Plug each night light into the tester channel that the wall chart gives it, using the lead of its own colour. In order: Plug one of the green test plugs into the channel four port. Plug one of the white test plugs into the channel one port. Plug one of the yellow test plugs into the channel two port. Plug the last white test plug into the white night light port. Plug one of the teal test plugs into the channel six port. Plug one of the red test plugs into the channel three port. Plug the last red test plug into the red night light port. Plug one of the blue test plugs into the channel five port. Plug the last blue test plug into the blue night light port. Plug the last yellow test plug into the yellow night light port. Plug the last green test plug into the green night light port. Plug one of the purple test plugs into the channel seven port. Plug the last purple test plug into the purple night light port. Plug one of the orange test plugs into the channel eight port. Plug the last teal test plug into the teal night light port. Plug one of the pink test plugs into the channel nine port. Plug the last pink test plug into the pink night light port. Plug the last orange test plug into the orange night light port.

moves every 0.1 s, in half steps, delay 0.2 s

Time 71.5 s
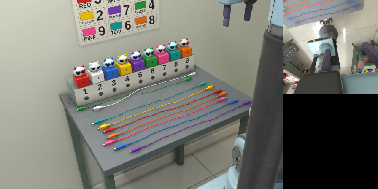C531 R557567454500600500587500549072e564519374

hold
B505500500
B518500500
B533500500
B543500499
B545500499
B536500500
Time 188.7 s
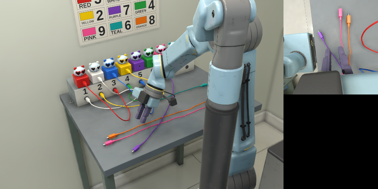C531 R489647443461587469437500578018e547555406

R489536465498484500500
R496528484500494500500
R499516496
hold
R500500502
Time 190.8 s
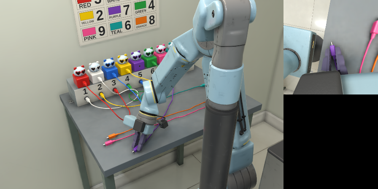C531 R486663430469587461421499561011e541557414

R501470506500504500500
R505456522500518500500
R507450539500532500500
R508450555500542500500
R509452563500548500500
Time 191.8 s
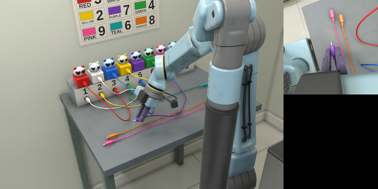C531 R489645450454587480460500592011e548555403

R510472585500550500500
R510474585500550500500
R508474588500550500500
R508476588500550500500
R508478586500550500500
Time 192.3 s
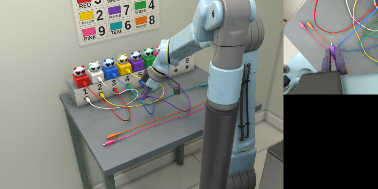C531 R491637472450587503506500600011e548555406

R506478588500550500500
R506480586502550500500
R506482590502550500500
R503486593500550500500
R501492595500550500500
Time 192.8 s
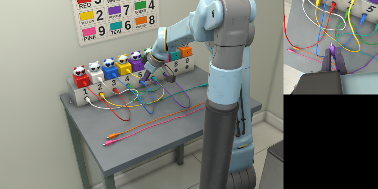C531 R492630496457587525550500586011e546556415

R498496591500548500500
R496500587500542500500
R494508575502532500500
R493512551502520500500
R492512531
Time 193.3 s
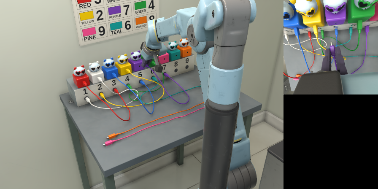C531 R492628521472587541583501556011e537561429

R494508513
hold
hold
R498500500
hold
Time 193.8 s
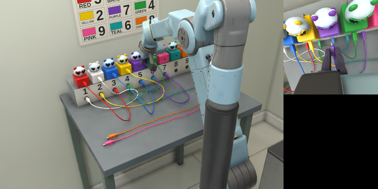C531 R491630529475586544587500549011e533565435

R500502500
R498510500500502502500
R494518503502504502500
R495524505
R497526506
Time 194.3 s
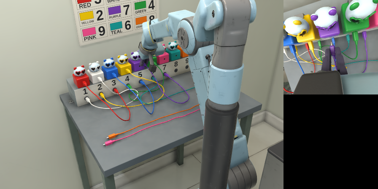C531 R490632529475586544588501548011e533565435

R497522508
R495514509
R493508511
R492504513
R492502515
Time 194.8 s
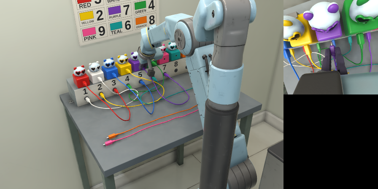C531 R489637531476586545588500547011e531566438

R492502517
R491502519
R489502520
R492502515
hold
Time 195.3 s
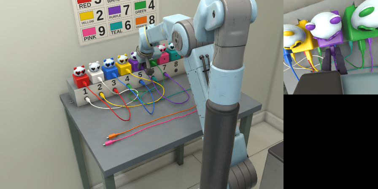C531 R487637534476586544588500547011e530568441

hold
R499502506
R502502498
hold
R502502498
hold
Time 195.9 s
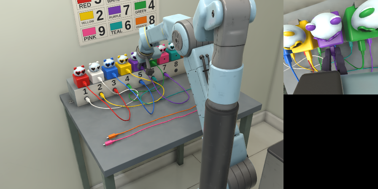C531 R487637534475586545588500547011e530568440

hold
R500500500500500500500
hold
hold
R500500500
R500500500500500500510
R500500500500500500507
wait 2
R502494498
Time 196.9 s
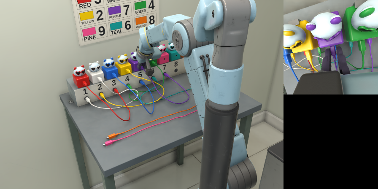C531 R487637534475585546588500548018e530568440

R505482489
R516472482500506500500
R535472477500516500500
R556482478498528500500
R576496478498540498500
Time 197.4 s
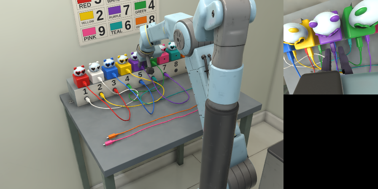C531 R489634532476585546589500546018e531566437

R590508480500548498500
R596512481500550500500
R596516481498550500500
R596518481498550498500
R600520478500552498500
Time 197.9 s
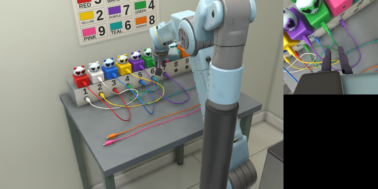C531 R510633527494586551599501511018e533562427

R600520478500550498500
R600522478500550500500
R600524480498550500500
R600526480498550498500
R600528480500550498500
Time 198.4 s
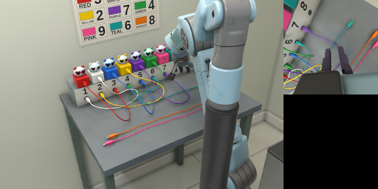C531 R536638521518586548593501464018e534560424

R594534479500548500500
R594542479500550500500
R586544482498546500500
R571546484498540500500
R553544489500530500500
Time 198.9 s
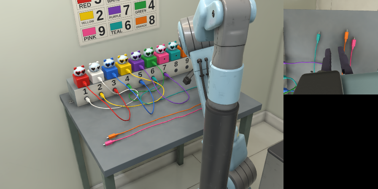C531 R563647516537587534567500426018e531563430

R525538494500516498500
R512528496
hold
R500502500
hold
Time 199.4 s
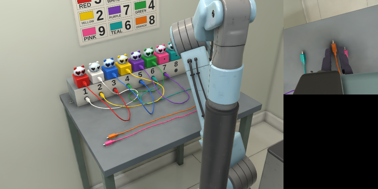C531 R574658514544587524549499413018e528568439

hold
R500510502500500502500
R502518502499502504500
R502520502
R500518500
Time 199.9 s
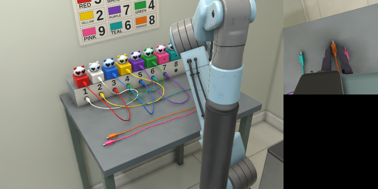C531 R575659514543587524548500413018e528568440

R498514500
R500508500500500500482
hold
hold
hold
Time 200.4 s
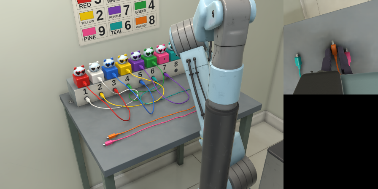C531 R575663514543588523548500412014e528570443

R500498500
R500484500500498500500
R496470503500494500500
R487462512502480500500
R479460521502464500500
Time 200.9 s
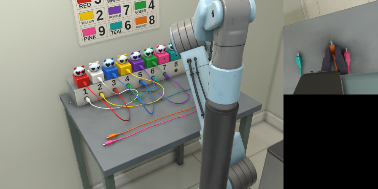C531 R575661514542588523549500413011e528569442

R469460526500452500500
R464464533500446500500
R457472540500446500500
R453478543500446500500
R450484545502444500500
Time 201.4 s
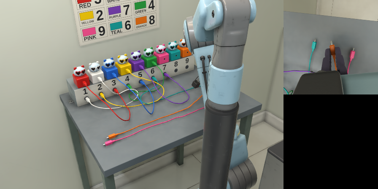C531 R567651521530587538578500438011e536564434

R448486548502444502500
R448490548500444502500
R450492547500444500500
R454494545502444500500
R454498545502446502500
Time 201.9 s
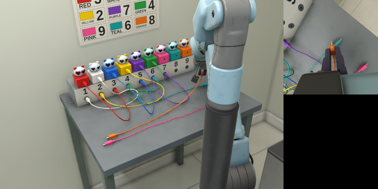C531 R553647533507587548599500485011e545564436

R454502549500446502500
R452504551500446502500
R454510551500452502500
R458516548500462502500
R469520541500478502500
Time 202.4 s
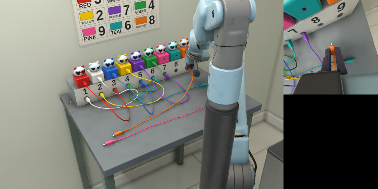C531 R540646546482587547594500535011e556569447

R481516527502492500500
R490510514
R497504505500500500500
hold
hold
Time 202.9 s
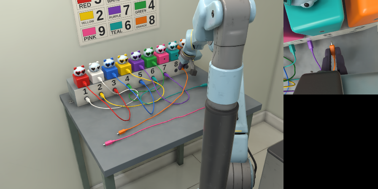C531 R534650554476586544587500549011e558575457

R496510499
R492520499
R492526501498500498500
R495526505
R495520507
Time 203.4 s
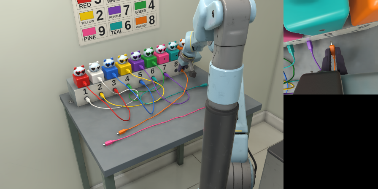C531 R533653553476587544587500548011e558576457

R495514509
R494508513
R492506515
R492502515
R492500515
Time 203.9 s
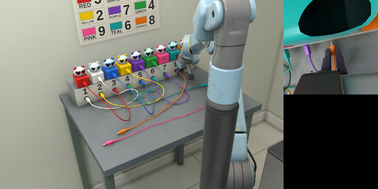C531 R531657556476587543587500548011e556579461

R490500517
R491502519
R490502517
hold
hold
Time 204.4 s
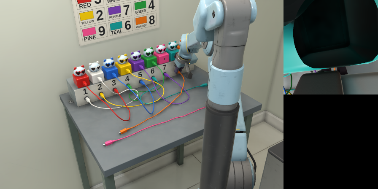C531 R530657558477588542588500548011e555581463

R499502504
R502502498
hold
hold
R500502498500500500510
R500502498500500500507
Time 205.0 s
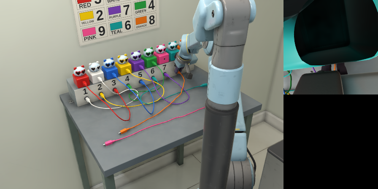C531 R530657558476587543587500548011e555580463

hold
hold
R502496498
R503484492
R506470485500502500500
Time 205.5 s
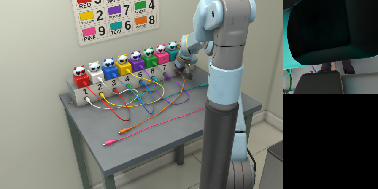C531 R530657558476587543588500548021e555580463

R513464480500514500500
R519466475500526500500
R523474475500540500500
R529482476500550500500
R527490478500554500500
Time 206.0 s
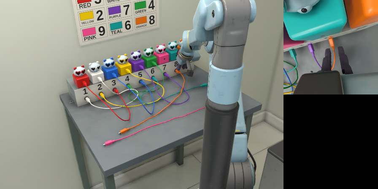C531 R533650554480587546592500540018e554575456

R529494478500554500500
R531496478500554498500
R533500477500554498500
R537500473500556500500
R544502470500556500500
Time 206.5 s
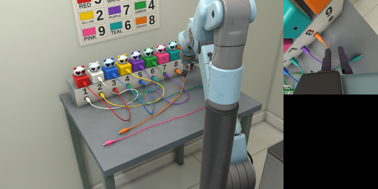C531 R541647547504587550600500492018e541570448

R544504470500554498500
R540510470498554498500
R533514475498554500500
R526518482500556500500
R518520487500554498500
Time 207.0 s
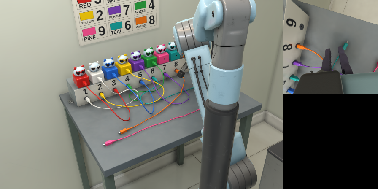C531 R552648540528587541583500444018e529571445

R514522488500552498500
R513524490500544500500
R509524495500534500500
R506524497498522500500
R502524498
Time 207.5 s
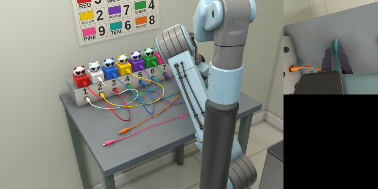C531 R558653536544587524547500412018e518579451

R500516498500504500500
R500506500
hold
R500500500
hold
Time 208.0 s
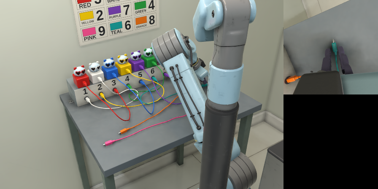C531 R558658535546587518537500407018e516582454

hold
R504508499
R506516499498500502500
R504520499
R502518500
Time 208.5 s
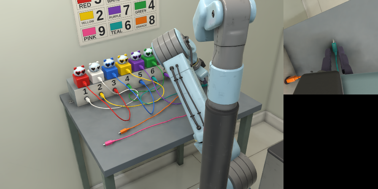C531 R559659535546587518537500407018e516583454

R500514498
R502508498500500500482
R500502500
hold
hold
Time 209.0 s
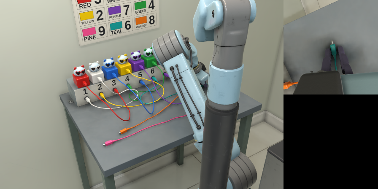C531 R559663535545587518537500407018e516584456

hold
hold
R500498500
R500486500500498500500
R498472502500494500500
R493468505500482500500
